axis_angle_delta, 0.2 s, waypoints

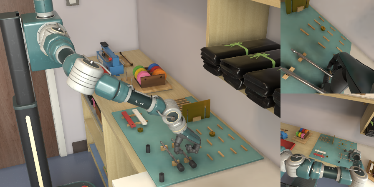R 451 -543 32, -18 0 -98, 98 1 -18, 9, tips 17 30 106, 18 64 107, 6 44 75, -10 40 66, -22 39 59. Base. Camera -57 -1569 833, 28 86 -43, 94 -33 -4

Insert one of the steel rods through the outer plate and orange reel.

position: 0.1 -0.1 -0.2; gripper: 0.9; thumb: 0.0 0.0 -0.1; index: 0.0 0.0 0.0; middle: 0.0 0.1 0.0; ring: 0.0 0.0 0.0; little: 0.0 -0.1 -0.1
base: 0.0 0.0 0.0
